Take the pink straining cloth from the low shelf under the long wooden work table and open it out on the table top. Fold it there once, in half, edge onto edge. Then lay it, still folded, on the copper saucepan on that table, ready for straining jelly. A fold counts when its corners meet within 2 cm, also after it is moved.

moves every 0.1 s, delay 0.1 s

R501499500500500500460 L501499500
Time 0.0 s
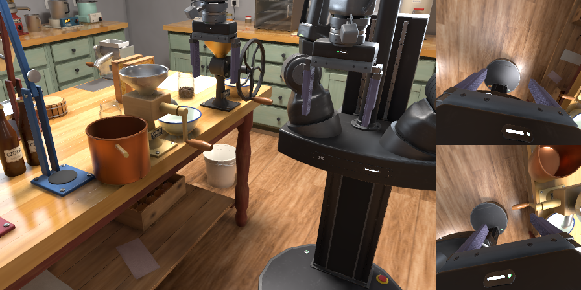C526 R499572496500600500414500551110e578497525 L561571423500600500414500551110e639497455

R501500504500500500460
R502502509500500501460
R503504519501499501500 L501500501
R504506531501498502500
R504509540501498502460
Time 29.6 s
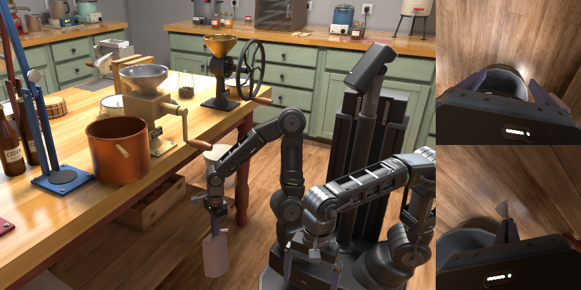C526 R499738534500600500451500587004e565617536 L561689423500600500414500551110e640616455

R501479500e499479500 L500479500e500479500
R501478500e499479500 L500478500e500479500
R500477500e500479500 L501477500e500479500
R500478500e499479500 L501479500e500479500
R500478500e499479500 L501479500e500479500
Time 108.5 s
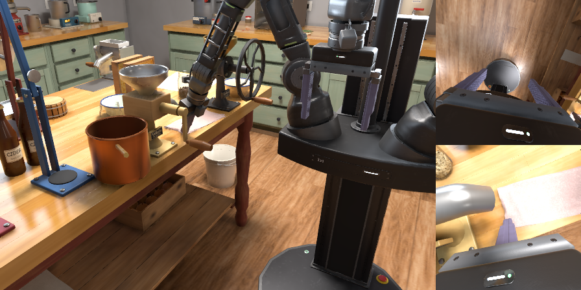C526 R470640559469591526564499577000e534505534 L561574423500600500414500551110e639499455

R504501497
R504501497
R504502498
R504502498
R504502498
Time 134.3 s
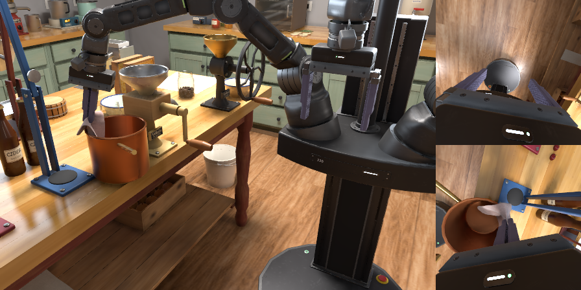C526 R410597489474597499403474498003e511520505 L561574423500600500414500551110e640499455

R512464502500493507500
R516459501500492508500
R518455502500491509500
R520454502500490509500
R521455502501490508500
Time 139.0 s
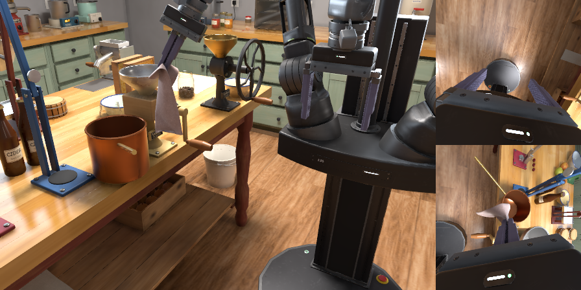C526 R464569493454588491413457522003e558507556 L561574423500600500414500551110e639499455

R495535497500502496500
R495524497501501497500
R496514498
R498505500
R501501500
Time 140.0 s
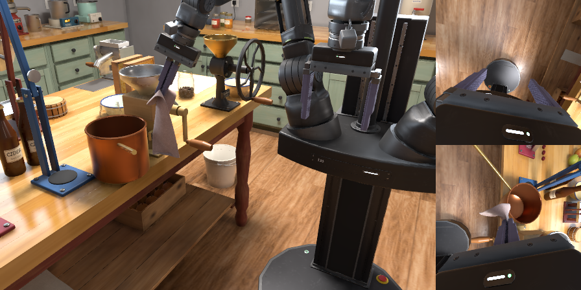C526 R461581492458590492411461523003e554505551 L561574423500600500414500551110e639499455

R500498500
hold
hold
hold
hold
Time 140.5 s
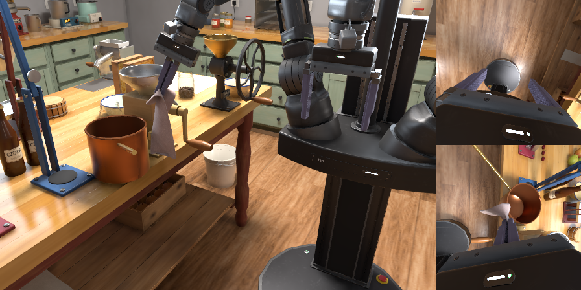C526 R461581492458590492411461523003e553505551 L561574423500600500414500551110e639499455

hold
hold
hold
hold
R501500500500500499500
R496502500500498499500
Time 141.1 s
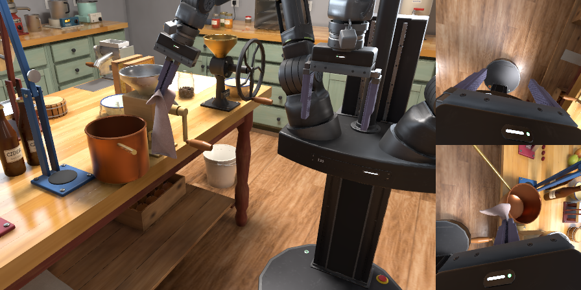C526 R461581492458590492411461523003e553505551 L561574423500600500414500551110e639499455

R489505499501496499500
R481508498502494499500
R476511496502491499500
R475510494503488499500
R476508492504486499500
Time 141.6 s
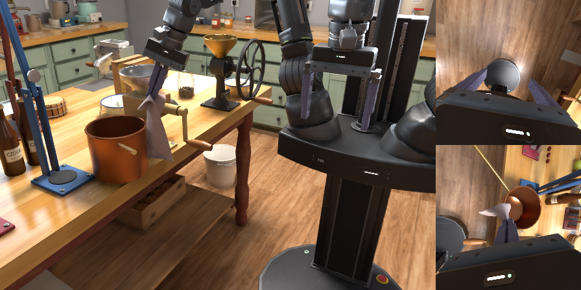C526 R452585491462592490408463511003e544504543 L561574423500600500414500551110e639499455

R476508490504485499500
R476508490504485498500
R477507489505485498500
R479507488505484499500
R481506489505484499500
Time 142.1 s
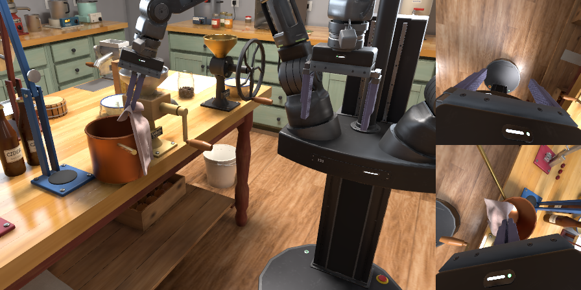C526 R438590485469594488407467482003e532504525 L561574423500600500414500551110e639499455

R482505489504484499500
R484505490503485499500
R486505491503486500500
R487503492503488500500
R488502491502489499500
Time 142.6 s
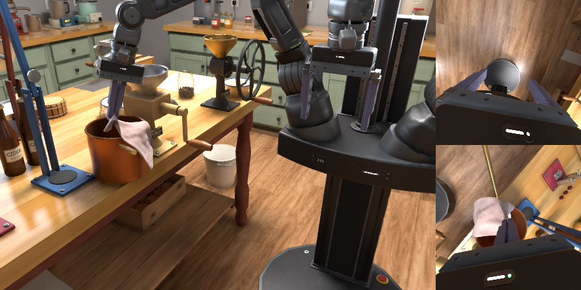C526 R427594479475596487417472452003e523509513 L561574423500600500414500551110e640499455

R491502493502491499500
R494502496501494500500
R498500499500497500500
hold
hold
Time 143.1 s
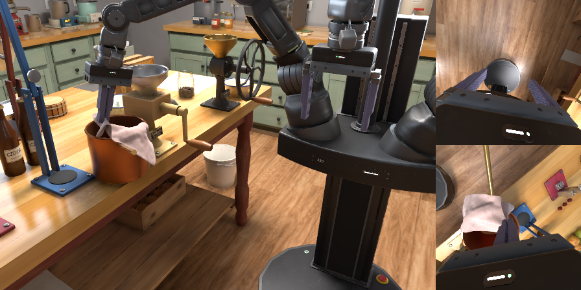C526 R424595476478597487421474444003e519512509 L561574423500600500414500551110e640499455

hold
hold
hold
hold
R497499501
R492500502501500500500
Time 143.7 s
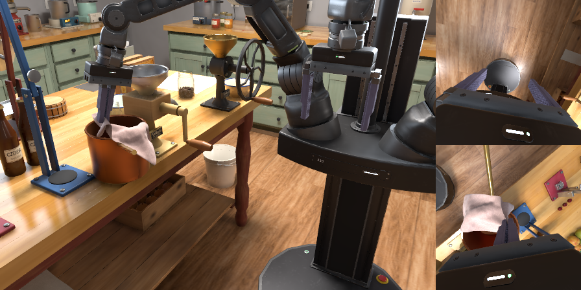C526 R423595477478597487421474444003e518513509 L561574423500600500414500551110e640499455

R488501504501500499500
R487501504
R487501505
R488501505500500499500
R489501504500501499500
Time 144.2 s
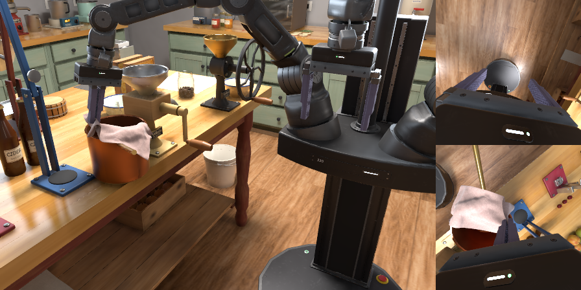C526 R415597479480597488420477444003e511519506 L561574423500600500414500551110e640499455

R489502503500501499500
R492505503
R496507501500500499500
R499507500500500499500
R500506500501500499500
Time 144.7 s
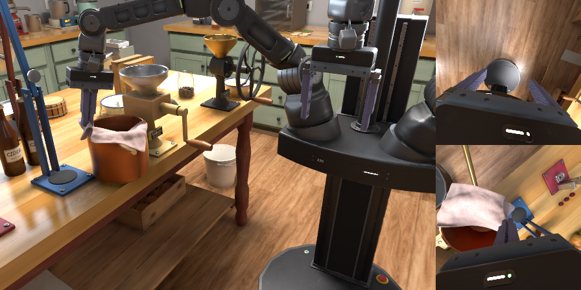C526 R411600480482598488420478445003e506525504 L561574423500600500414500551110e640499455

hold
R501500500
hold
hold
hold
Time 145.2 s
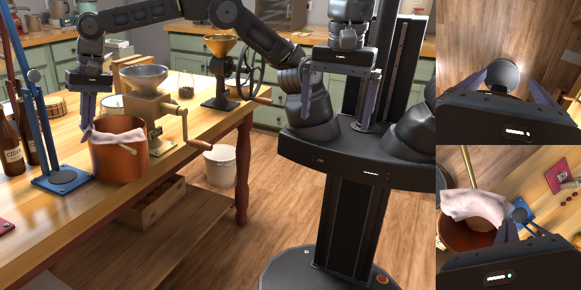C526 R411601480483598489419479445003e506526503 L561574423500600500414500551110e640499455

hold
hold
hold
hold
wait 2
R503492501499501501500
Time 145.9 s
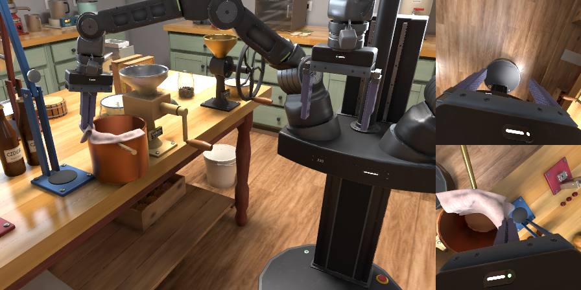C526 R411601480483598489419479445003e506526503 L561574423500600500414500551110e640499455

R505485501499503503500
R507476503498505505500
R508468504497506507500
R508462507497508507500
R507459509496510507500
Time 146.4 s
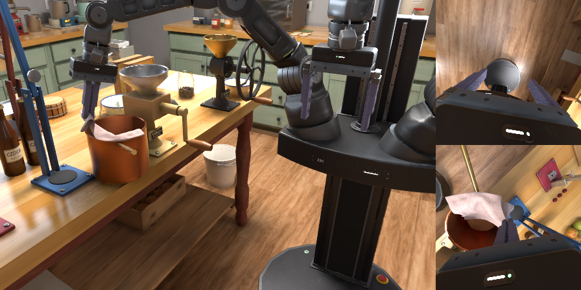C526 R413590481473595487417470452003e516515509 L561574423500600500414500551110e640499455

R505454513495512508500
R504450516494514508500
R503452520494515508500
R501458523494515508500
R499468527494516506500
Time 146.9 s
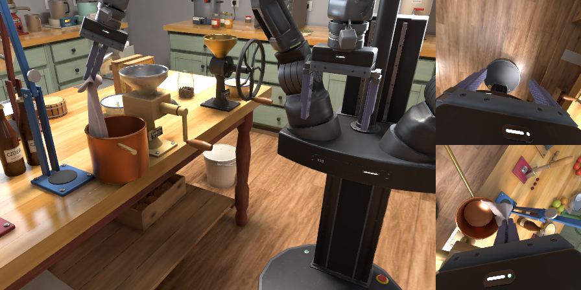C526 R415563491454588486414452481003e528506521 L561574423500600500414500551110e639499455

R497478531494517504500
R494485535495517503500
R493490537495517502500
R495493538495517502500
R498494540495517502500
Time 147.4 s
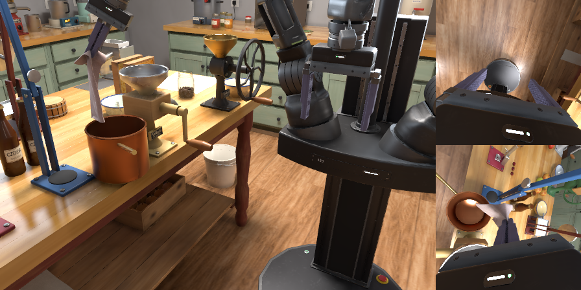C526 R412556507447584493416448511003e532505527 L561574423500600500414500551110e639499455

R503496544495517501500
R508499547496517500500
R514501549496516499500
R519503550497515499500
R523505550497515498500e517500524
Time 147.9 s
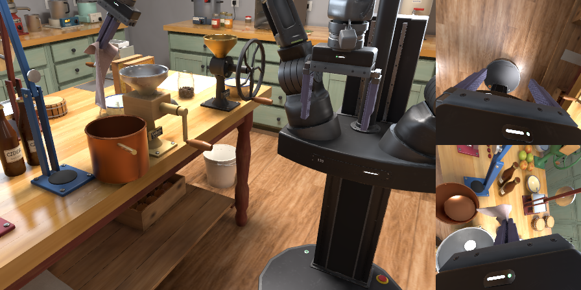C526 R415555533445584503424449541003e538504536 L561574423500600500414500551110e639499455

R525506548497515498500
R527508546498514497500
R529509546498513497500
R531510544499510496500
R532512543499508495500
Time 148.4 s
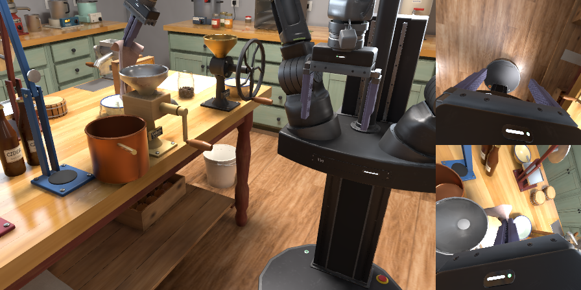C526 R431561561452587513436455562003e548505547 L561574423500600500414500551110e639499455

R533514541499508495500
R535516538500508495500
R538516535500508494500
R541517530499508494500
R546518520498507493500
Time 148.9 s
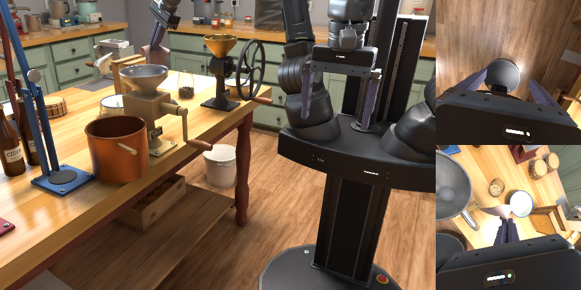C526 R448569580462591518441462571003e559505552 L561574423500600500414500551110e639499455

R549518509497506493500
R551518497496505493500
R551517488495504492500
R550517482495504492500
R548518480495503492500
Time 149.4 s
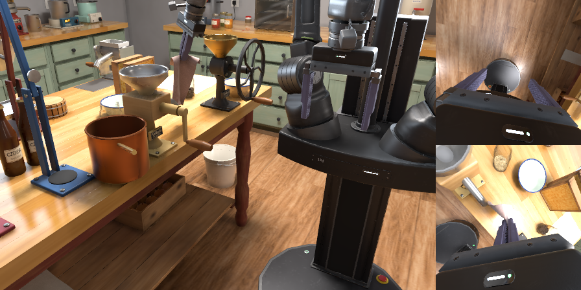C526 R477580579477596514445475580003e576507554 L561574423500600500414500551110e639499455

R546520478495502492500
R544523476495501492500
R540528475495501493500
R533534477496500493500
R517540487497498494500
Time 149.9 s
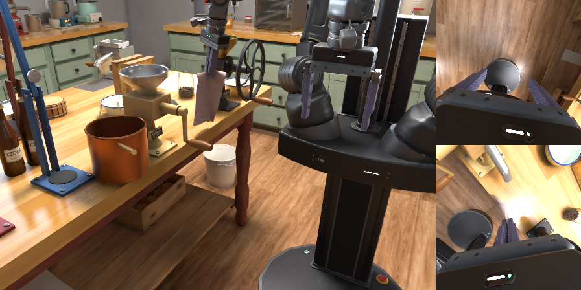C526 R498593568488599507445487582003e588509552 L561574423500600500414500551110e639499455

R501544498498496497500e481498508
R488539506500495499500e473498510
R481530511501494501500e469497508
R477525514502493502500
R475522515502492502500
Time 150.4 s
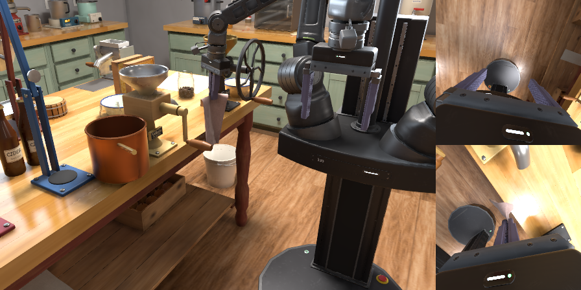C526 R494615570492600505436491576003e573508556 L561574424500600500414500551110e639499455

R473520515502492502500
R473517515502492503500
R473514516503492503500
R473511516503493503500
R472509516503493504500
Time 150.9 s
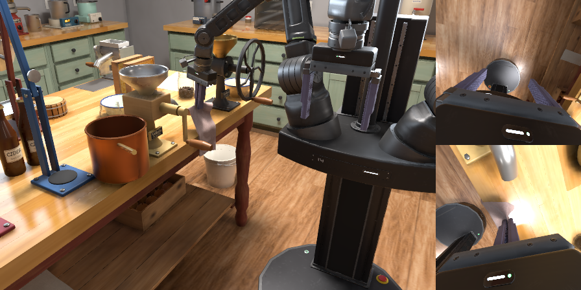C526 R479625579488599507426486566003e555509558 L561574424500600500414500551110e639499455

R472508516504493504500e480510509
R473507516504493504500e483511511
R474505515504494504500
R476504515504495504500
R477503514504496504500
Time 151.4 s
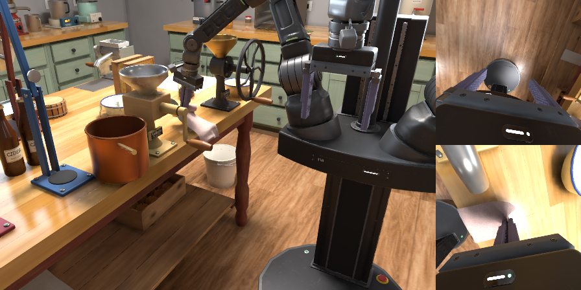C526 R464629588480597512420477555003e546515564 L561574423500600500414500551110e640499455

R477502514503496504500
R478501513503496504500
R482501511503497503500
R487500508503498502500
R493500504
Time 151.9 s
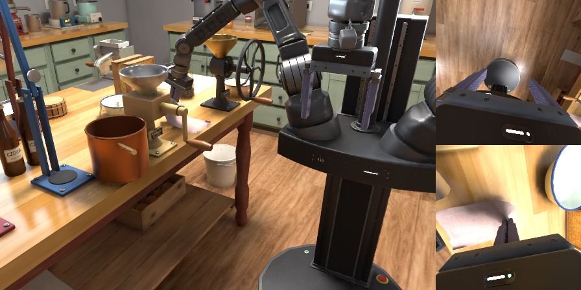C526 R454630594475596515418471549003e541520568 L561574424500600500414500551110e640499455

hold
R501499499500500501500
hold
hold
R499502501
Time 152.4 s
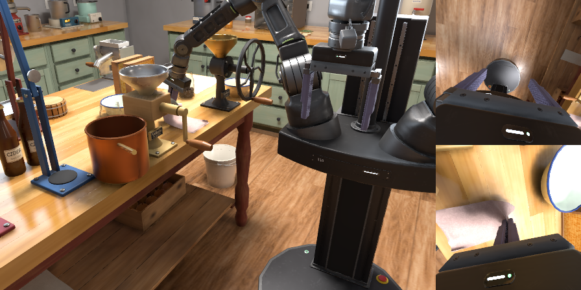C526 R453630594473595516418469549003e541520568 L561574423500600500414500551110e640499455

R496505502
R495508503
R494510503
R497510502
R499509501
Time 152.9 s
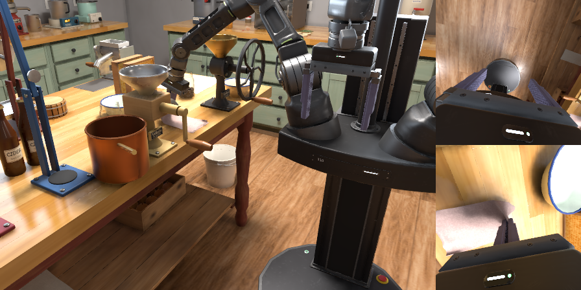C526 R450636596474595516418469549003e538525571 L561574424500600500414500551110e640499455

R499507501
R500506501
R500503500
hold
hold
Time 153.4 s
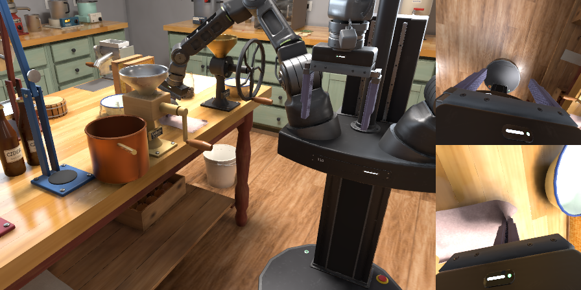C526 R449638596473595516418469549003e537527572 L561574423500600500414500551110e640499455

hold
R501499499500500500523
hold
hold
R501499500
hold
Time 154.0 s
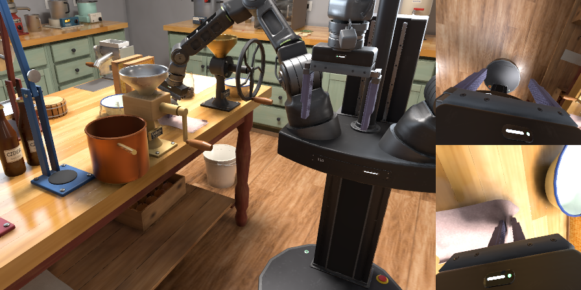C526 R449638596473595516418469549026e537526572 L561574423500600500414500551110e640499455

hold
R501497500
R501493500
R502487499
R504481497
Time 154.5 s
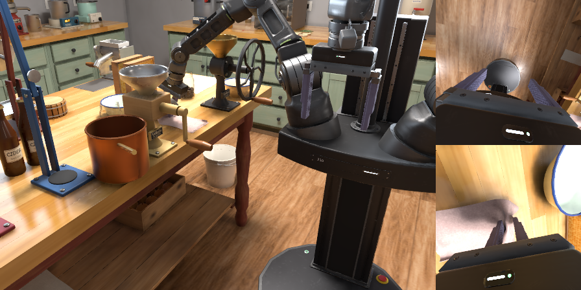C526 R450636596473595516418469549026e538525571 L561574424500600500414500551110e640499455

R507478496500500500482
R511479494499500499500
R521485490498500497500
R533493484497500494500
R541498480496500492500
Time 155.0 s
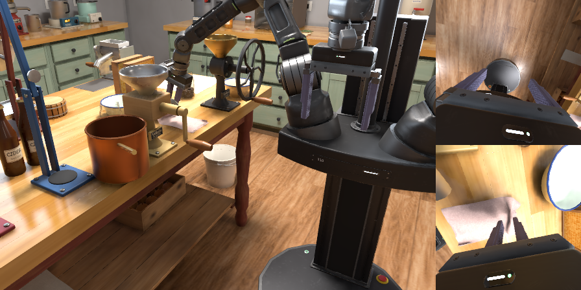C526 R459627591478597514417474549020e545517566 L561574424500600500414500551110e639499455

R545500478495499491500
R543503479495499492500
R537507483495500493500
R530512486495500493500
R525516488496500494500
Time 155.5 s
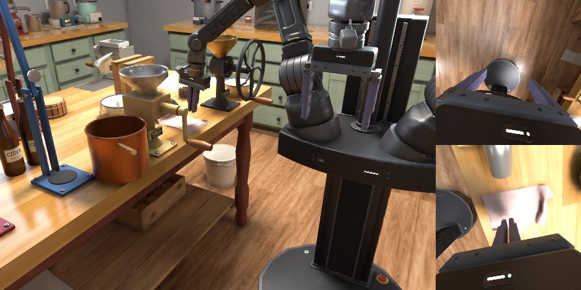C526 R480630582491599505414490550006e552513563 L561574423500600500414500551110e639499455

R520516491497500495500
R515512494498500496500
R509507496
hold
R501500500
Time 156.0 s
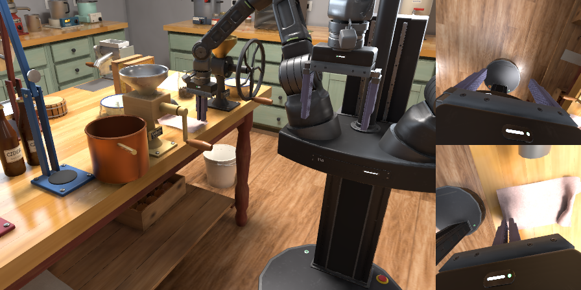C526 R486636579497600502414496551006e552514564 L561574423500600500414500551110e639499455

hold
hold
hold
R501503501499500499500
R502506502498500498500
R503507503498500498500
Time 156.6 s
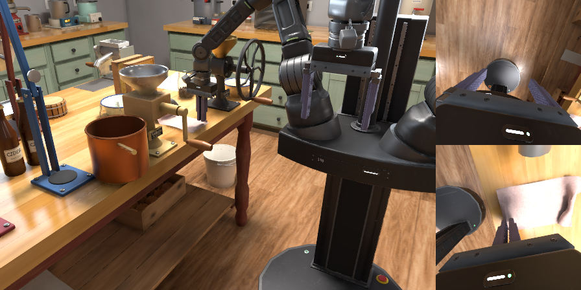C526 R486638579498600500414498551006e551515566 L561574423500600500414500551110e639499455

R504506504499501498500
R505504505
R505502506
R504501506
R503500504
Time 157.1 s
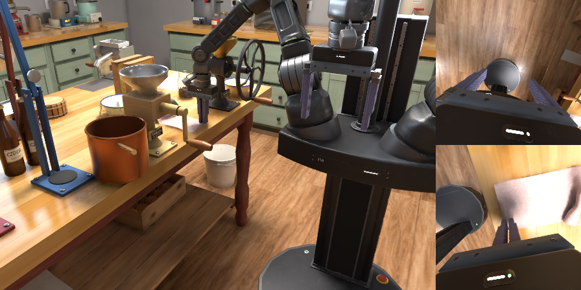C526 R488640582500600499414501551006e551517569 L561574423500600500414500551110e639499455

R502500502
hold
hold
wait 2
R501501500
R501502500
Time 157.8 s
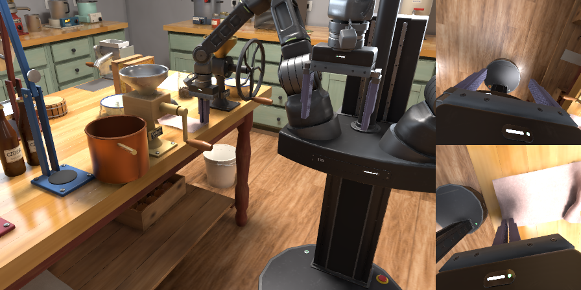C526 R488641583500600499414501551006e551518569 L561574423500600500414500551110e639499455

R501503499
R501503499
hold
hold
hold
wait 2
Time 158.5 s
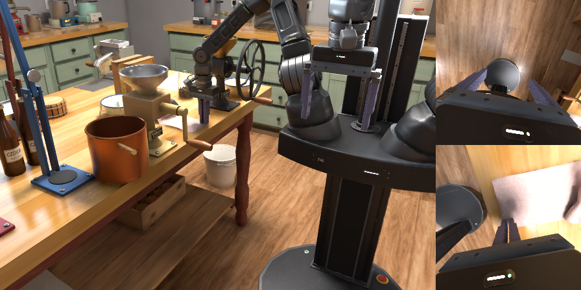C526 R488641583500600500414500551006e551518569 L561574423500600500414500551110e639499455

hold
hold
hold
hold
hold
R501502499
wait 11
R501503499
hold
R501502499
hold
hold
hold
hold
hold
R501503499
hold
R501502499
hold
hold
hold
hold
hold
R501503499
hold
hold
R501497500500499500500
R499491500
R492486504501500502500
R483484509502500504500
R473488514503500505500
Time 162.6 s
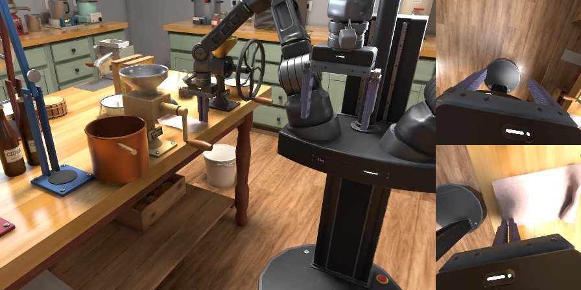C526 R486637584498600501414498551006e551517568 L561574424500600500414500551110e639499455

R467492518504500506500
R467498518504500507500
R471503516504500507500
R479504511503500506500
R486503507502500504500
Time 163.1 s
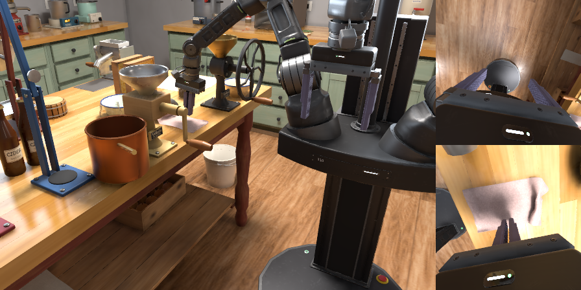C526 R468636594487599507415485550006e546522572 L561574424500600500414500551110e640499455

R493501504
hold
hold
hold
R499502503501501500500
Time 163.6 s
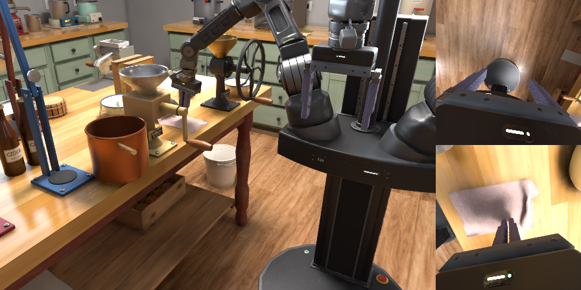C526 R466637595485599509415483550006e545523572 L561574423500600500414500551110e640499455

R497506506501503500500
R494507508500504501500
R492505510500504501500
R491502510500503500500
R490500508500503500500
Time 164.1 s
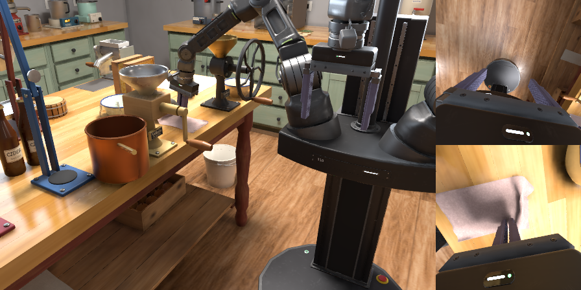C526 R463640600485598510418483555006e542527575 L561574424500600500414500551110e640499455

R489499508501503500500
R490499507501502500500
R490499508500502500500
R491499508
R491499507
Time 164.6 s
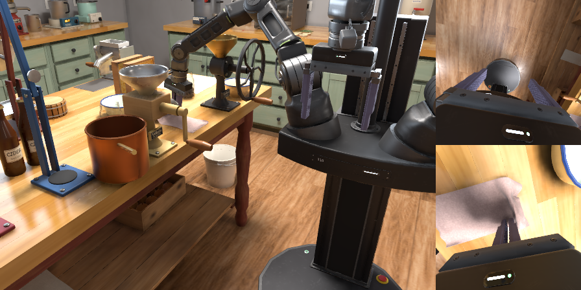C526 R456640605486599510421483559006e538532577 L561574424500600500414500551110e640499455

R492499507
R492498506
R493498505
hold
hold
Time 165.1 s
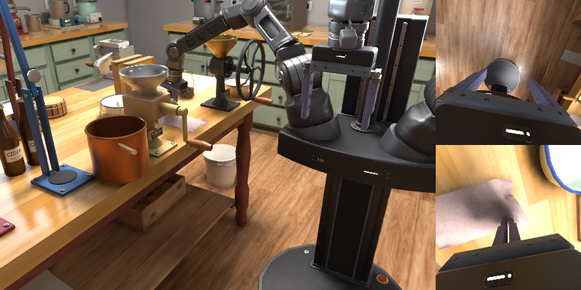C526 R453640607486599510421483558006e535536578 L561574424500600500414500551110e640499455

hold
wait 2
R500500500
hold
R501500499
R501500499
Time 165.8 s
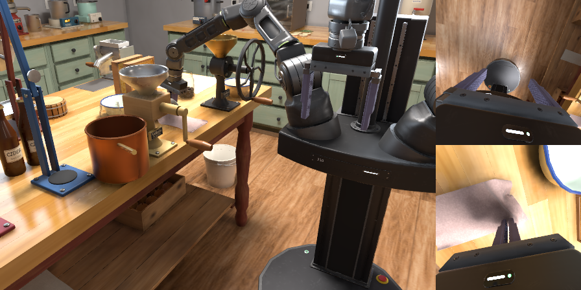C526 R452640607486598510421483558006e535536578 L561574424500600500414500551110e640499455

R501500500
hold
R500500500
R501501499
R503500498
R505500497
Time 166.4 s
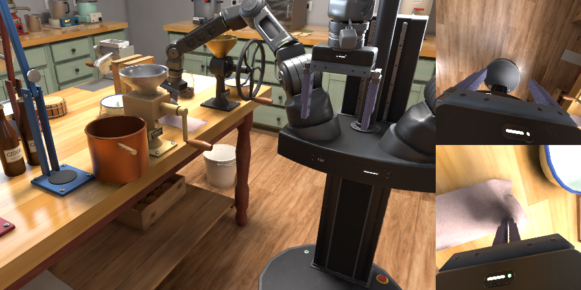C526 R453641607486598510421483558006e535536578 L561574424500600500414500551110e640499455

R507500496
R509500496
R510501495
R510501495
R509502495
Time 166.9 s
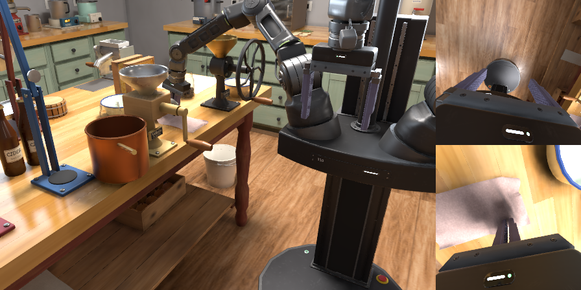C526 R457641605486598511421482558006e538533578 L561574423500600500414500551110e640499455

R508502495
R507502497
R505502498
hold
hold
